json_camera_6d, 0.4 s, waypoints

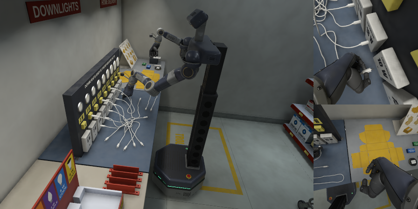R -22 -435 1822, 16 99 -3, -69 14 71, 10, tips 17 29 106, 18 65 108, 6 43 75, -10 41 66, -21 39 59. L -295 -82 1710, -47 37 80, 11 -88 46, 1, tips 18 -35 106, 19 -57 107, 6 -45 63, -11 -43 55, -22 -42 51. Base. Camera 850, 8 -86 -50
{"right": {"position": [-0.022, -0.435, 1.822], "rotation": [-0.707, 0.093, -0.701, -0.689, 0.137, 0.712], "gripper": 0.010, "thumb": [0.017, 0.029, 0.106], "index": [0.018, 0.065, 0.108], "middle": [0.006, 0.043, 0.075], "ring": [-0.010, 0.041, 0.066], "little": [-0.021, 0.039, 0.059]}, "left": {"position": [-0.295, -0.082, 1.710], "rotation": [-0.875, -0.307, -0.374, 0.109, -0.879, 0.465], "gripper": 0.001, "thumb": [0.018, -0.035, 0.106], "index": [0.019, -0.057, 0.107], "middle": [0.006, -0.045, 0.063], "ring": [-0.011, -0.043, 0.055], "little": [-0.022, -0.042, 0.051]}, "base": [0.000, 0.000, 0.000]}

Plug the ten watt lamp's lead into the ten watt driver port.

{"right": {"position": [-0.022, -0.435, 1.822], "rotation": [-0.707, 0.093, -0.701, -0.689, 0.137, 0.712], "gripper": 0.009, "thumb": [0.018, 0.030, 0.106], "index": [0.017, 0.065, 0.108], "middle": [0.006, 0.043, 0.074], "ring": [-0.010, 0.040, 0.066], "little": [-0.021, 0.039, 0.059]}, "left": {"position": [-0.307, -0.084, 1.708], "rotation": [-0.900, -0.289, -0.326, 0.115, -0.880, 0.461], "gripper": 0.000, "thumb": [0.020, -0.046, 0.100], "index": [0.020, -0.046, 0.100], "middle": [0.006, -0.044, 0.063], "ring": [-0.011, -0.043, 0.055], "little": [-0.022, -0.042, 0.051]}, "base": [0.000, 0.000, 0.000]}
